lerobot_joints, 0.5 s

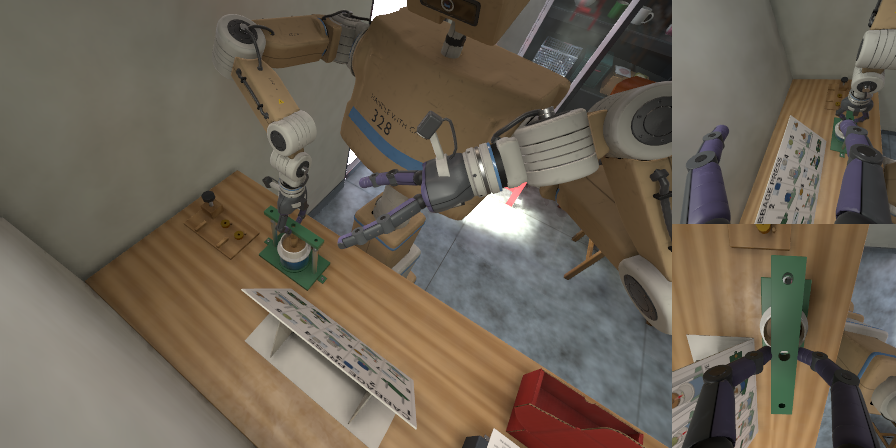R joints 101 8 -115 106 -64 4 -4, 334 -112 192, 0 0 -100, -98 -18 0, 23, tips 0 -20 145, 0 20 146. L joints 104 45 -48 124 -82 6 -158, 406 130 559, 54 -61 -58, -83 -49 -26, 126, tips 0 75 146, 0 -74 147. Torso joints 673. Base. Camera 648 287 902, -46 -37 -81, -71 69 9
{"right_j1.pos": 101.4, "right_j2.pos": 8.0, "right_j3.pos": -115.1, "right_j4.pos": 105.9, "right_j5.pos": -64.4, "right_j6.pos": 4.3, "right_j7.pos": -4.1, "right_grip.pos": 18, "right_thumb_x.pos": 0.0, "right_thumb_y.pos": -19.8, "right_thumb_z.pos": 144.9, "right_index_x.pos": 0.0, "right_index_y.pos": 20.0, "right_index_z.pos": 145.5, "left_j1.pos": 104.3, "left_j2.pos": 44.7, "left_j3.pos": -47.5, "left_j4.pos": 124.2, "left_j5.pos": -82.5, "left_j6.pos": 5.9, "left_j7.pos": -158.4, "left_grip.pos": 100, "left_thumb_x.pos": 0.0, "left_thumb_y.pos": 74.6, "left_thumb_z.pos": 146.0, "left_index_x.pos": 0.0, "left_index_y.pos": -74.1, "left_index_z.pos": 146.5, "t1.pos": 672.6, "forward.pos": 0.0, "left.pos": 0.0, "turn_left.pos": 0.0}

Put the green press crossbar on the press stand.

{"right_j1.pos": 99.6, "right_j2.pos": 7.9, "right_j3.pos": -116.1, "right_j4.pos": 105.2, "right_j5.pos": -63.5, "right_j6.pos": 2.5, "right_j7.pos": -4.5, "right_grip.pos": 7, "right_thumb_x.pos": 0.0, "right_thumb_y.pos": 4.7, "right_thumb_z.pos": 133.9, "right_index_x.pos": 0.0, "right_index_y.pos": -15.2, "right_index_z.pos": 127.5, "left_j1.pos": 104.3, "left_j2.pos": 44.7, "left_j3.pos": -47.5, "left_j4.pos": 124.2, "left_j5.pos": -82.5, "left_j6.pos": 5.9, "left_j7.pos": -158.4, "left_grip.pos": 100, "left_thumb_x.pos": 0.0, "left_thumb_y.pos": 74.6, "left_thumb_z.pos": 146.0, "left_index_x.pos": 0.0, "left_index_y.pos": -74.1, "left_index_z.pos": 146.5, "t1.pos": 672.6, "forward.pos": 0.2, "left.pos": -0.1, "turn_left.pos": 0.0}
